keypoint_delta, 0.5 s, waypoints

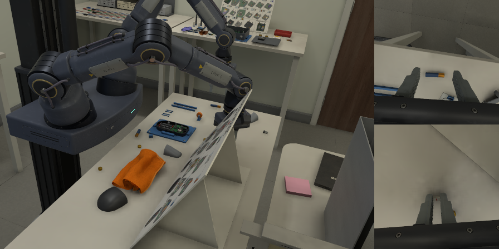R 185 598 934, 0 100 0, -93 0 -36, 12. L 176 547 1276, 0 100 0, 96 0 -29, 56. Base. Camera 1413, 4 49 87, 100 -7 0

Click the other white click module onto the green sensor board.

R485458535489501495511501504 L500499499 B500500500
